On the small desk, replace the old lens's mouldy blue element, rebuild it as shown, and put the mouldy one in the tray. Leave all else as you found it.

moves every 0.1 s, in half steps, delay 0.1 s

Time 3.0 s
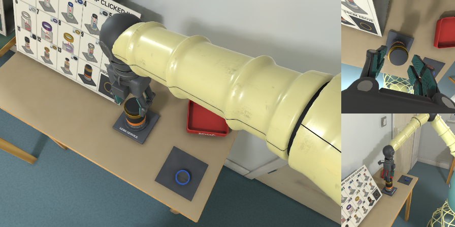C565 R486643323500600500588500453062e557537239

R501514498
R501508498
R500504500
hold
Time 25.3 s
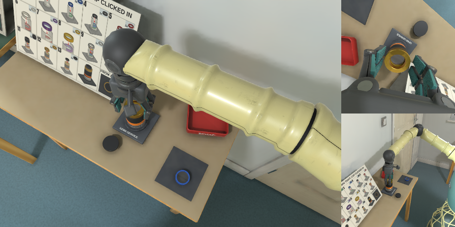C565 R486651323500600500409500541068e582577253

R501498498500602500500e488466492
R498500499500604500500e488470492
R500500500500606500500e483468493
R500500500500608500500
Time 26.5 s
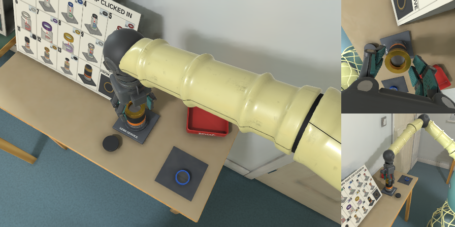C565 R486651323500600500596500529068e568551246

R500498500500614500500e457452484
R502498501501612498500e455452483
R501500498501612498500
R498498499500614500500e441450479
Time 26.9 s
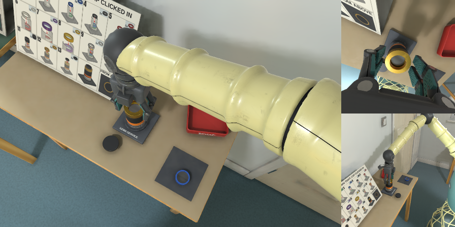C565 R486651323500600500590500456068e560543243

R500498500502614501500e441454479
R502500501501612498500
R500498500501612498500e427454479
R498498499500600500500
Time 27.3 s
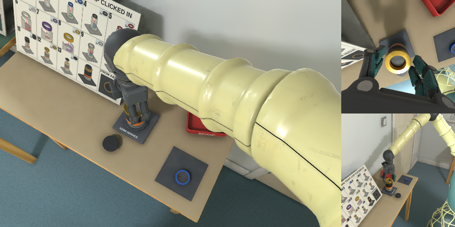C565 R486651323500600500515500401068e542530238

R502500499500566500500
R502500501500530500477
hold
R500498500500502500500
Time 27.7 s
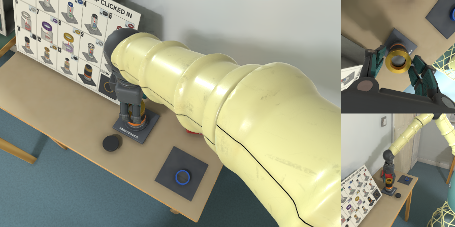C565 R486651323500600500483500401059e536527236

hold
hold
hold
R499500502502476501500e520508503
R500500500502448501500
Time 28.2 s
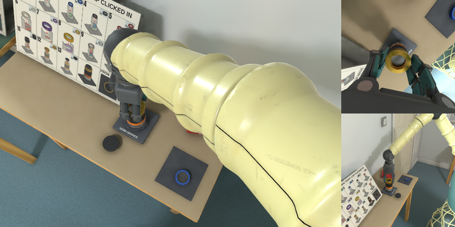C565 R486651323500600499483499402055e536527236

R500500500502420501500e558530514
R500500500500398500500
R500500500499388502500e575548521
R498500499499386502500e577554522
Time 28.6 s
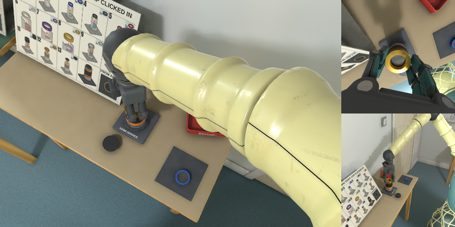C565 R486651323501600500537500407055e546532239

R498500499499386502500
R498500499499386502500e563554520
R498500499498386501500
R498500499498386501500e552556521
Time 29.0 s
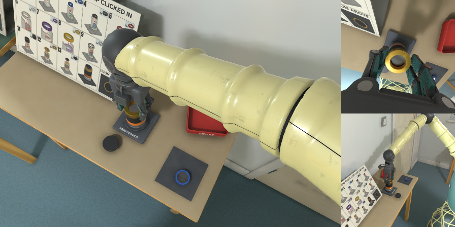C565 R486651323501600501598499478055e563545244

R498500499498390501500
R498500499498392501500e541552516
R498500499498392501500
R500500500498392501500e536552514
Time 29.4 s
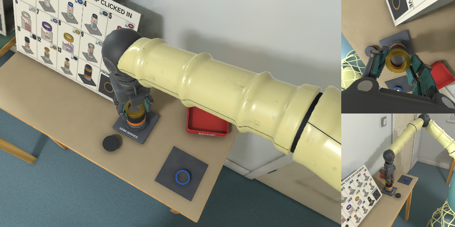C565 R486651323501600500582499557055e571556247

R500500500498392501500
R500500500498392501500e529548514
R500500500498392501500
R499498502498392501500e521546512
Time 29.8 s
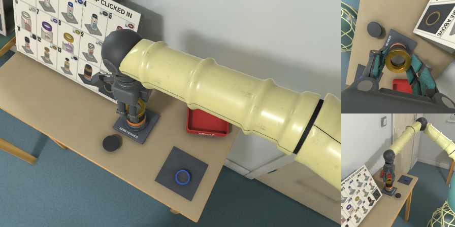C565 R486651323501600501514499599055e577565250

R498498501498392501500
R498498501496394501500e515542513
R498498501496398499500
R498496501496398499500e509534511
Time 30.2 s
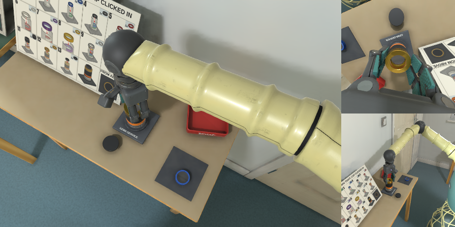C565 R486650323500600501447499585055e581572251

R498498501498406499500
R498500501500440500500
R498498501502472501500e503512503
R498496501
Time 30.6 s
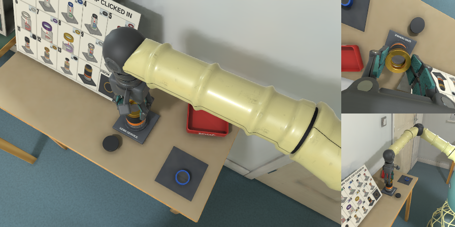C565 R486650323500600500407500537055e582577253

R500496500
hold
hold
hold
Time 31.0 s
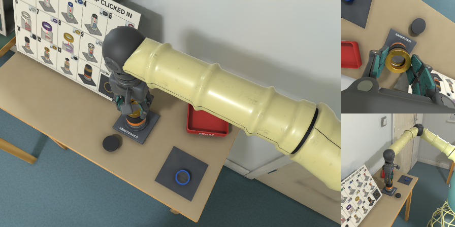C565 R486649323500600501406500533055e583578253

R499486496500508500500
R500474492500522500500
R503470476500546500500
R505478460498568499500e511464474
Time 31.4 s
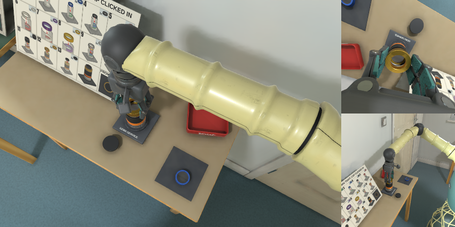C565 R486647322500600501408500540055e583576252

R508488450500582500500e514464471
R508500450500590500500e513462468
R505510452498596499500e508462471
R504516455498600499500e503462474
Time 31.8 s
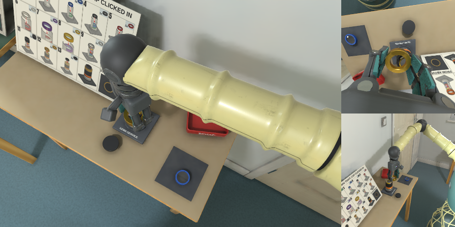C565 R488644312500600501446499584055e585567245

R505520460500602500500e501462473
R504524462500600500500e496464476
R506526464500600500500e491464479
R505530468500600500500e486462482
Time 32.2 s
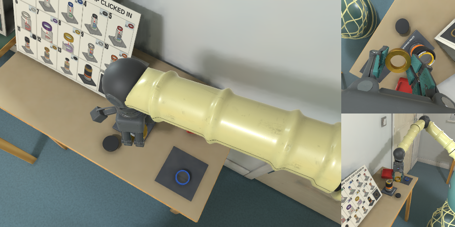C565 R489650302500600500527500596055e585557239

R504532472500600500500e482462484
R503536474500600500500e476464489
R502540478500602500500e471464492
R502544480500604500500e464464494
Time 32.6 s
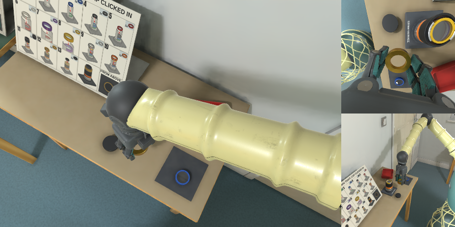C565 R489656297500600500581500559055e581551236

R503548482500602500500e459466499
R502552486500596500500e455470504
R503550490500584500500e454476508
R502542494500562500500e462484510
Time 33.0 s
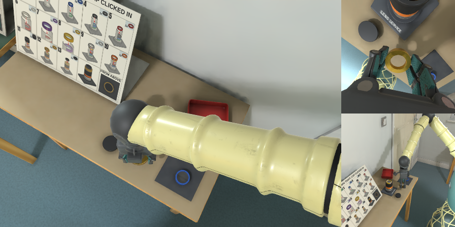C565 R490667293500600500599500487055e573544236

R501530496500540500500e473490509
R501522498500522500500e483498508
R498514499500510500500e490502507
R500508500e495502505
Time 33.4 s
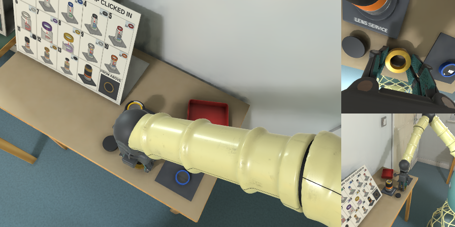C565 R490675292500600500589500455055e566542238

R500504500e497502503
Re499502502
hold
hold
R500502500500500500517
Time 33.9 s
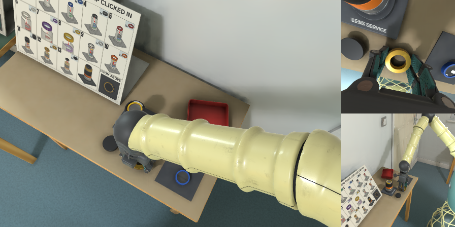C565 R490676292500600500588500453055e566542239

hold
hold
hold
R500492500
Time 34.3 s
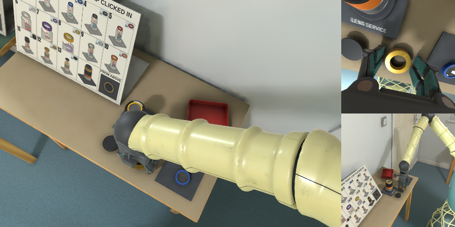C565 R490676293500600500588500453073e566542239

R500478500
R499456502e510486478
R498432506e517480467
R496410515e517476463
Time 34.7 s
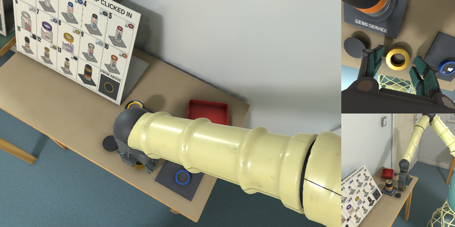C565 R490671293500600500588500453073e567540237

R494400529e511478470
R492406550e502486484
R492426566e490498506
R487454582e478510527
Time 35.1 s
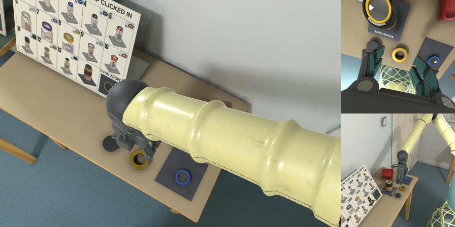C565 R489651299500600500588500453073e569536230

R485480591e469522543
R488504588e469530550
R491524568e475530545
R494538544e481526536
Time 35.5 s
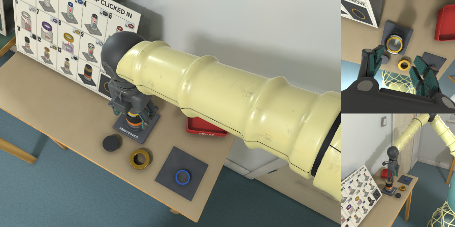C565 R487646319500600499588500453073e562541241

R497550520502500499500e489522526
R499556504e495520519
R501558498e497520518
R500550500e498518516
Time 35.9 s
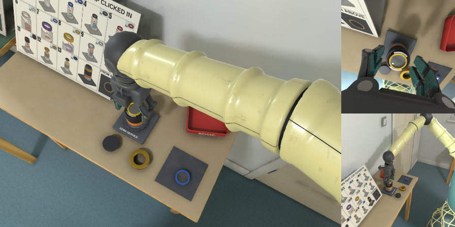C565 R486655323500600499588500453073e561545245

R500538500
R500524500
R498514499
R498508499500500500473
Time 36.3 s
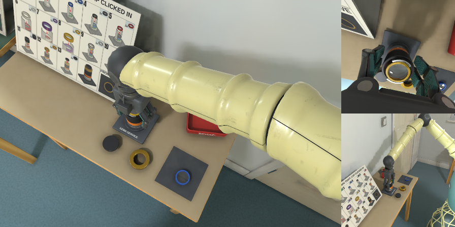C565 R486663323500600500588500453073e560548248

hold
hold
hold
hold
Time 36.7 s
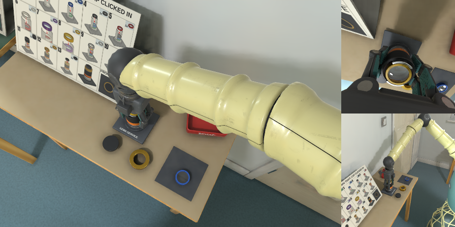C565 R486665323500600500588500453055e560549248

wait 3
R501492498
R501482498
R500468500
R500460500e508488486
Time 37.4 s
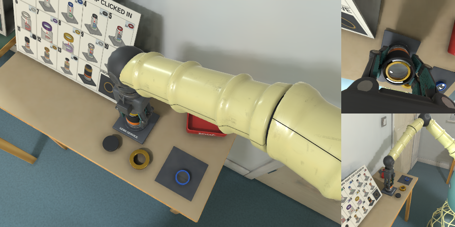C565 R486662323500600500588500453055e560548247

R500450500e509486484
R500448500e505482483
R498452501e502482484
R498462501
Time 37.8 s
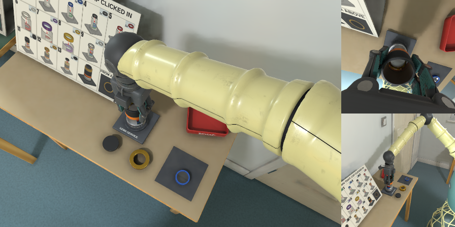C565 R486652323500600500589500453055e561545244

R500480500
hold
hold
hold
R508490508
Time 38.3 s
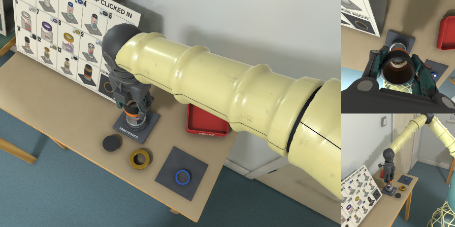C565 R486648323500600500588500453055e561543242

R521482520
R541484539
R558494554e527526508
R563518557e529538516
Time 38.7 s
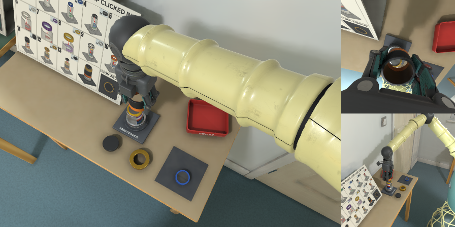C565 R491645327500600500589500453055e563543242

R562542555e521542522
R549568547e513546529
R539588538e510550532
R526592524e506544529
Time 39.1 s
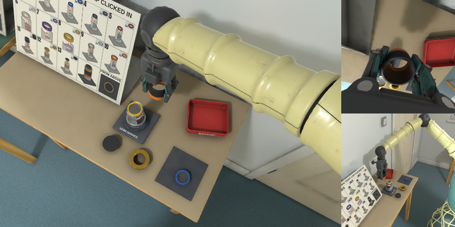C565 R504654339500600499588500453055e568553247

R513580512502500501500e502536523
R503558503e500526516
R500540500
R500528500
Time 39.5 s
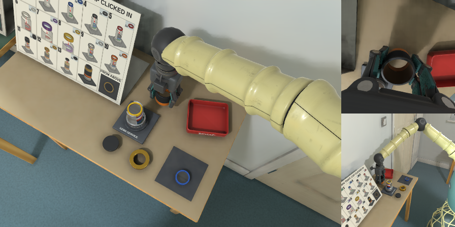C565 R508671342500600500588500453055e568562253

R498518499
R498510499
R501506498
hold
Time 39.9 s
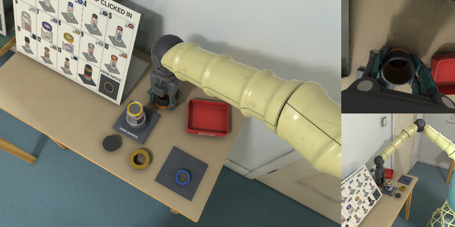C565 R508676343500600500588500453055e568563254

hold
hold
R498500499500500500517
hold
hold
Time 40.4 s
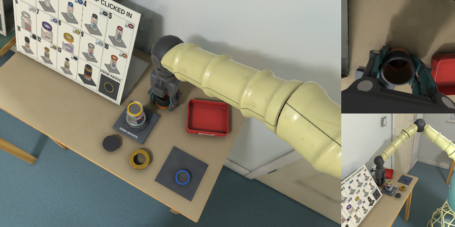C565 R508676342500600500588500453061e568563254

R500500500
R500492500
R500480500
R500456500e506484487
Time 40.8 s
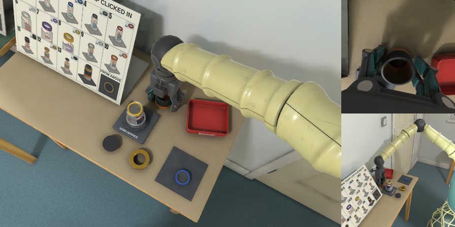C565 R508676342500600500588500453072e568563254

R500430500e505474481
R495414496500500500496e501464475
R485410487e497458472
R470418475500500500486e493456473
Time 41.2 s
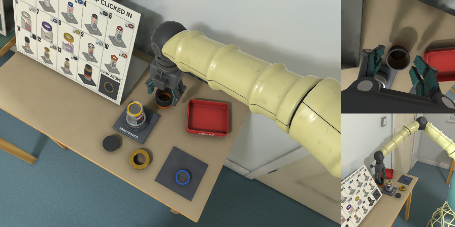C565 R507662342500600500588500453072e569557250

R455430460e487454471
R441450444e482456476
R429470434e477460479
R432492439e475470487
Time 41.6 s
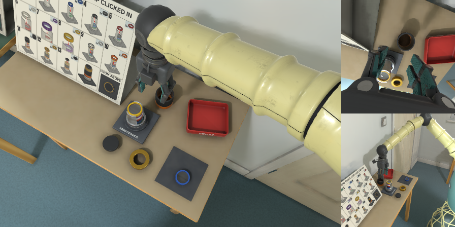C565 R498647334500600501588500453058e566547244

R445510451e478484498
R465526469498500499497e486496506
R485540486498500499497e492510512
R497550497e498518516
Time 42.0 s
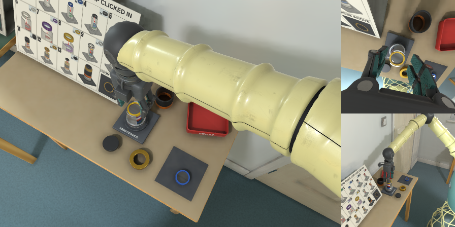C565 R486648323500600500588500453056e561543242

R500554500499500502500e499520518
R500546500e500516516
R500532500e499512512
R500522500e498508508
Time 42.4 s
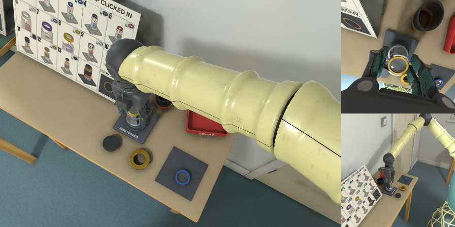C565 R486660323500600500588500453055e560547247

R500514500e499506504
R498506499e499504502
hold
hold
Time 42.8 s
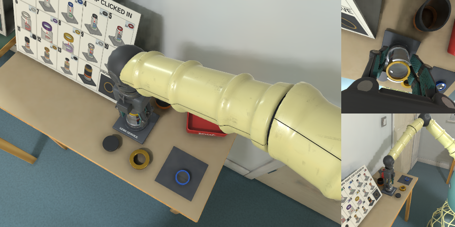C565 R486662323500600500588500453055e560548247

R500500500500500500474
hold
hold
hold
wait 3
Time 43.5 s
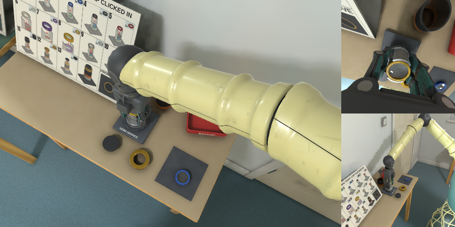C565 R486662323500600500588500453039e560548247

hold
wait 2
R500488500
R500474500
R500456500
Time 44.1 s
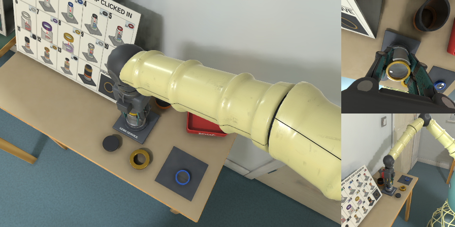C565 R486661323500600500588500453039e560548247

R500444500e505480481
R500444500e507484483
R500452500e504486485
R498472499e500492492
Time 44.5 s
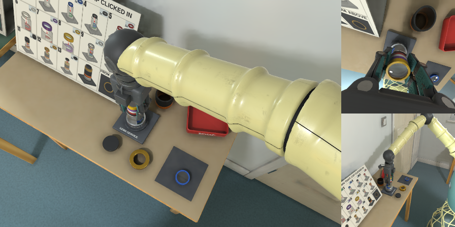C565 R486649323500600500588500453039e561543242

hold
hold
hold
R491488502
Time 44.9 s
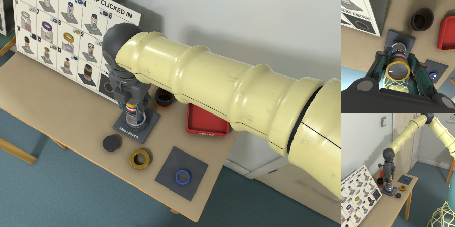C565 R486648323500600500588500453039e561543242

R478478504
R454482510
R429498517e446504530
R412522523e432518543
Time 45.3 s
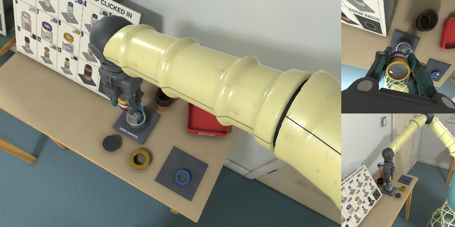C565 R479645324500600500588500453039e557542243

R409548522e426528550
R420572519502500501500e432536551
R436586515e443542548
R458588509e460542541
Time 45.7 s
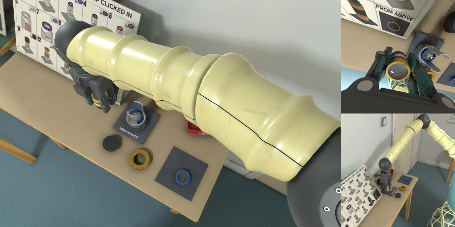C565 R461657329500600499588499453039e542547254

R478578504e475536530
R491558502e488526520
R498540499e494518513
R501526498
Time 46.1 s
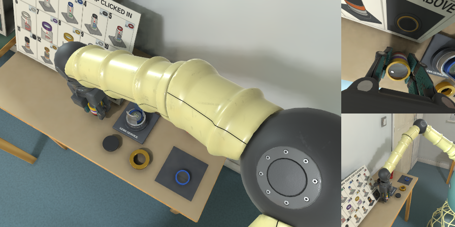C565 R456672330500600500588500453039e535555261

R500516500
R500510500
R500506500
hold
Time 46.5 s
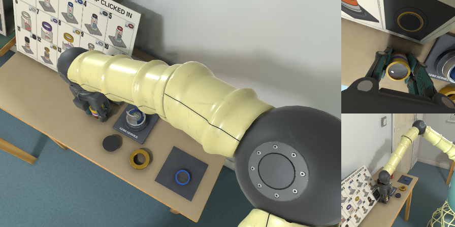C565 R456675330500600500588500453039e534557262

hold
R500502500500500500517
hold
hold
hold
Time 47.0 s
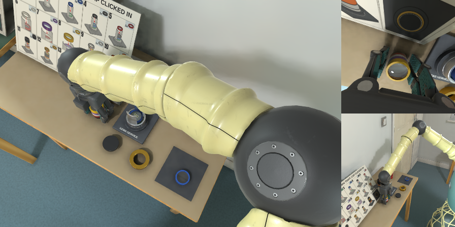C565 R456676330500600500588500453057e534557262

R501490498
R500474500
R500448500e509478484
R500420500e513468477
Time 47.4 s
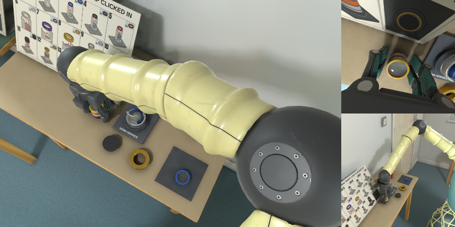C565 R456672330500600500588500453056e535554260

R509398496e522458467
R524384494e533450457
R547388488e547452451
R569400484e563456445
